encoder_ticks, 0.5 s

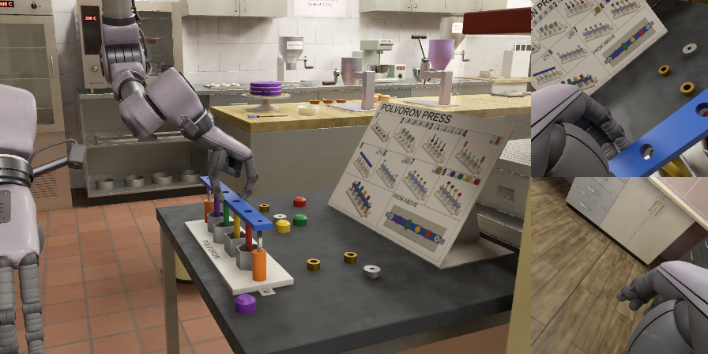R joints 39 -20 31 147 38 -152, 620 59 124, 0 0 -100, 100 0 0, 96, tips 15 -12 123, 26 105 124, 5 106 125, -16 106 122, -40 102 103. L joints -22 4 103 -34 -84 96, 257 397 119, -2 0 -100, 0 -100 0, 27, tips 15 -25 124, 22 -67 125, 5 -67 125, -12 -43 55, -28 -39 51. Torso joints 725. Base. Camera 1143 117 397, -90 35 -25, 37 93 0
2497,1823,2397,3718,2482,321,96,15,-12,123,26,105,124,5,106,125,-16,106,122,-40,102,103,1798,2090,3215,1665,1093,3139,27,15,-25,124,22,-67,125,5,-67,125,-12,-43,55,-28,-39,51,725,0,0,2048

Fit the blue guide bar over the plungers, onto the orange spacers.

2497,1823,2397,3718,2482,321,96,15,-12,123,26,105,124,5,106,125,-16,106,122,-40,102,103,1802,2088,3188,1662,1113,3151,13,16,-38,121,21,-60,123,5,-61,123,-12,-43,56,-27,-40,51,725,0,0,2048
